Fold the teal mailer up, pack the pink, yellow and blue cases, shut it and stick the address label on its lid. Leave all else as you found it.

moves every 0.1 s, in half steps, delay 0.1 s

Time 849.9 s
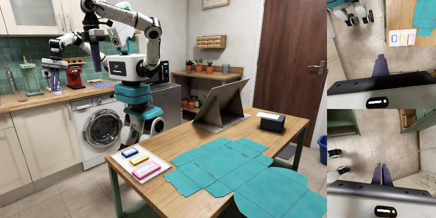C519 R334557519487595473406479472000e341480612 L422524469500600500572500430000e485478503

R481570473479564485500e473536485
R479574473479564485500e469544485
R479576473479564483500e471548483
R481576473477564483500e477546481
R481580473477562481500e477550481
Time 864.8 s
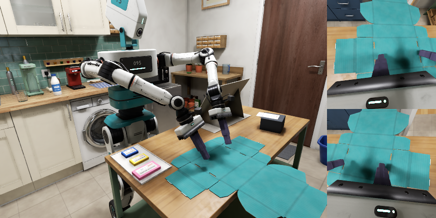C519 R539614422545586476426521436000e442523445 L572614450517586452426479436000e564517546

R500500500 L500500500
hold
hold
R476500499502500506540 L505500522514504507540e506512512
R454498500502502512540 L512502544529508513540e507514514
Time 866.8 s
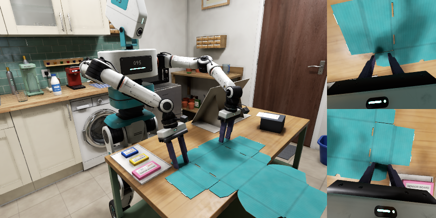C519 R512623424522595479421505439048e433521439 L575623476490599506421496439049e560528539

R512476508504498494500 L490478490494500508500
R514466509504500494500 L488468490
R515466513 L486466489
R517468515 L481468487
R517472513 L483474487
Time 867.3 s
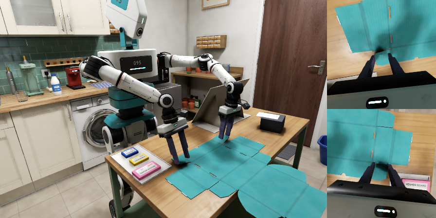C519 R514616425524595479421507439049e431517439 L574617475488599504422493438049e561525540

R502490502 L498488498
R488508490 L512508510
R479524483 L521526515500502500500
R483532487 L519532513
R492534494 L508532506
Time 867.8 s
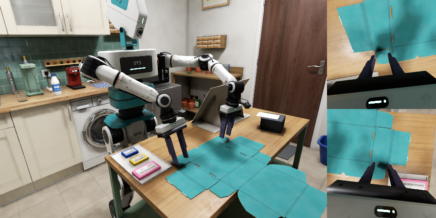C519 R511618423525595480421508439048e429517438 L576618477487599504421492439048e562526541

R502526500 L498528498
R512514510502500498500 L488514490
R519502515502500496500 L479500485498500502500
R519478513504500494500 L481478485494500508500
R519458513508498490500 L483458487490500512500
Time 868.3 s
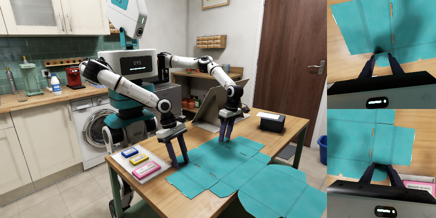C519 R513622424526595481421510440049e430521438 L575622476487599503421492439049e561529540

R525450521510498488500 L475452481488500512500
R529456527511498486500 L469456475490500512500
R537464531513498483500 L461466469492500510500
R537470527515500481500e486500495 L461472469494500508500
R537476531517500477500e488504494 L459478470494500508500
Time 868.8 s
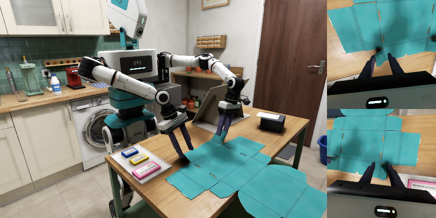C519 R520610429537592490424524440048e426518436 L568612471478597496423480440048e563525543

R539482533519500475500e484516493 L459486468492500510500
R539492531519500475500 L457496468492500510500
R539500529521500475500 L459504468492500510500
R535512529521500473500 L461516469492500510500
R533522525519500475500 L465526473492500508500
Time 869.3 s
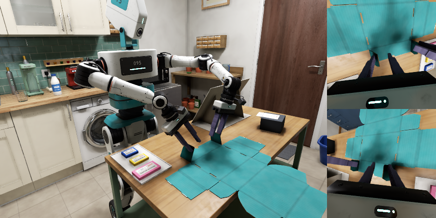C519 R531608438559580507433554448048e421527434 L556610461469594489425469442048e561527539

R527534521511500484500 L471534479
R521536517 L477536483498500502500
R510522510502500498500 L490522490
R498498498500500502500 L504498502
R477462481494498510500 L525460519504500496500
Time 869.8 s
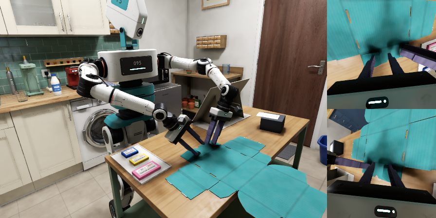C519 R535614441565575512438561452048e422535435 L551617458467593487426466442048e558531536

R459434466487498521500 L545432534506500490500
R460428459485498527500 L555426528505500486500
R475440463485498529500 L550438510503498482500
R505462466481500525500 L545462478495494474500e496456498
R527480469477502521500 L536480457489494472500
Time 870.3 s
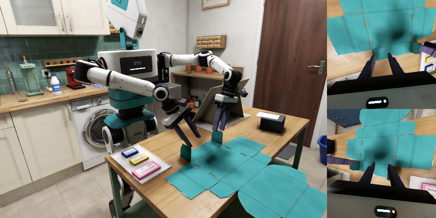C519 R528599432549587503428542444048e422520435 L563601462479597490423477440048e562521541

R523492481482502513500 L519490465489496482500
L507498486
L502500498500500498500
hold
hold
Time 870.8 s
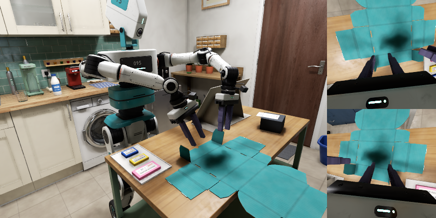C519 R531598429542591493425530442048e431516439 L567599456490598484422483440048e560516540

R510522494492502498460 L499522484498500494460
R519544485486504497460 L497544466495500486460
R523556481484504497460 L494556460495498482460
R523554479482504497464 L496554460495498482500
R523552483480504497500 L497552462495498484462
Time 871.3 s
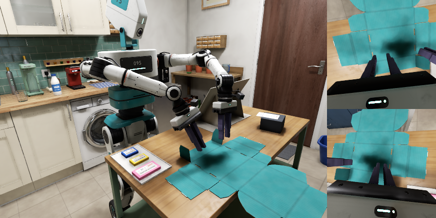C519 R535607426543589484424526441006e435519441 L566608450500598482421489439027e557519535

R523552483482504497500 L499552464495498484500
R517552483488504498500 L501552472
R510554488 L505552484498500496500
R506544494 L506542494
R500530498 L498530498500500498500
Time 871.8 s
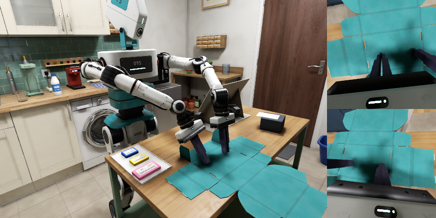C519 R540621422543586473422520440000e444528446 L566622443509597479421494439006e551528526

R486514497500498498500e494496494 L484516497
R470514491500496500500e477488483 L466516493500498500500
R453516486502494504500e459498472 L444518488500494504500
R441516482502494504500e447502466 L430518489500494504500
R437516480502496504500e445498468 L428518489502496504500
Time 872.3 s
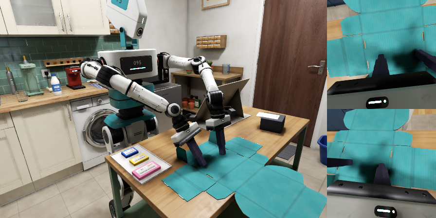C519 R534622420546585474425521437000e440528443 L561623441512597479423495436000e549528524

R439516482502496504500 L432518491502496504500
R447516484502496504500 L440518492500494504500
R455516488502496504500 L448518494
R470516493 L464518497
L478518499502500506500
